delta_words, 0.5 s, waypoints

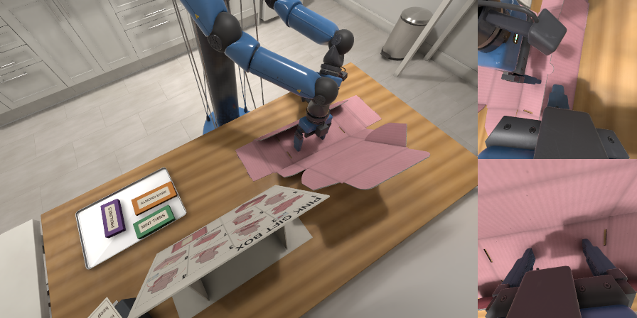R 212 676 440, 3 100 -6, -89 0 -45, 94. L 238 633 548, -28 78 -56, -41 42 81, 0. Base. Camera 692, -6 87 48, 100 6 0

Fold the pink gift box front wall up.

R left 3 down 9 away 3 tipaway 0 open 1 L right 6 down 10 near 8 cw 1 B500500500
